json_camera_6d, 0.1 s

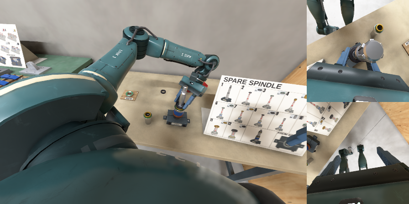R 365 120 205, 0 69 72, 69 52 -50, 110. L 135 6 500, -45 82 37, -59 -58 56, 47. Base. Head 46 46. Camera 506, 0 -69 -72
{"right": {"position": [0.365, 0.120, 0.205], "rotation": [0.721, -0.500, 0.480, 0.693, 0.520, -0.499], "gripper": 0.110}, "left": {"position": [0.135, 0.006, 0.500], "rotation": [-0.669, -0.035, -0.742, -0.593, -0.578, 0.561], "gripper": 0.047}, "base": [0.000, 0.000, 0.000], "head": [0.804, 0.803]}

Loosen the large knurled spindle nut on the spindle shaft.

{"right": {"position": [0.365, 0.120, 0.206], "rotation": [0.721, -0.500, 0.480, 0.693, 0.520, -0.499], "gripper": 0.110}, "left": {"position": [0.135, 0.007, 0.500], "rotation": [-0.334, 0.159, -0.929, -0.916, -0.287, 0.281], "gripper": 0.037}, "base": [0.000, 0.000, 0.000], "head": [0.803, 0.803]}
